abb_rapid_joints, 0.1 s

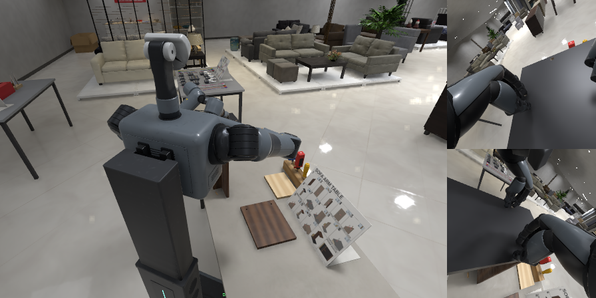R joints 55 36 -65 127 21 -96 82, 494 34 1222, 14 2 -99, 98 10 14, 16, tips 18 28 124, 25 60 124, 6 61 124, -14 61 121. L joints 29 22 -16 111 26 -84 12, 623 131 1223, 12 -5 -99, -91 38 -13, 15, tips 19 -29 125, 25 -60 124, 6 -60 124, -14 -61 121. Torso joints 879. Base. Camera -474 -398 1799, 76 33 -56, 39 -92 -1
T_ROB_R: MoveAbsJ [54.6,35.9,-65.2,126.7,20.7,-96.4,81.8], vmax, fine, tool0;
T_ROB_R: g_MoveTo 16.1;
T_ROB_R: Set_thumb [17.7,28.0,124.2];
T_ROB_R: Set_index [24.7,60.4,124.5];
T_ROB_R: Set_middle [5.6,60.9,124.2];
T_ROB_R: Set_ring [-13.8,60.9,121.1];
T_ROB_L: MoveAbsJ [29.4,21.9,-16.3,110.5,26.2,-84.1,12.3], vmax, fine, tool0;
T_ROB_L: g_MoveTo 14.9;
T_ROB_L: Set_thumb [19.0,-28.6,124.9];
T_ROB_L: Set_index [24.7,-60.2,124.3];
T_ROB_L: Set_middle [5.6,-59.9,124.4];
T_ROB_L: Set_ring [-13.8,-60.5,120.6];
Set_torso [879.1];
Set_base [0.0,0.0,0.0];

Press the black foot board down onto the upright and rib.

T_ROB_R: MoveAbsJ [54.4,35.8,-66.1,125.9,20.2,-95.6,81.8], vmax, fine, tool0;
T_ROB_R: g_MoveTo 20.8;
T_ROB_R: Set_thumb [16.8,24.0,125.2];
T_ROB_R: Set_index [24.3,60.6,124.5];
T_ROB_R: Set_middle [5.6,60.2,124.3];
T_ROB_R: Set_ring [-14.2,60.9,121.1];
T_ROB_L: MoveAbsJ [28.7,21.8,-16.6,109.7,25.9,-82.9,12.0], vmax, fine, tool0;
T_ROB_L: g_MoveTo 15.9;
T_ROB_L: Set_thumb [17.5,-28.1,124.9];
T_ROB_L: Set_index [24.3,-60.4,124.3];
T_ROB_L: Set_middle [5.6,-60.0,124.4];
T_ROB_L: Set_ring [-14.2,-60.4,120.6];
